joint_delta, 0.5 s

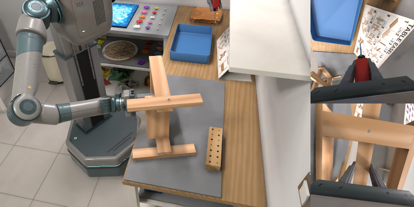R joints 60 43 -107 114 110 39 35, 589 -15 958, 65 76 0, -4 4 100, 50. L joints 102 112 -89 111 -78 68 144, 420 640 1124, 57 -18 -80, 51 85 17, 42. Torso joints 770. Base. Camera 1178 -664 1818, -49 51 -71, 73 68 -1

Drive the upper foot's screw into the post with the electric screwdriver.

R500499500499499500501490 L518393545599518545571490 B500500500
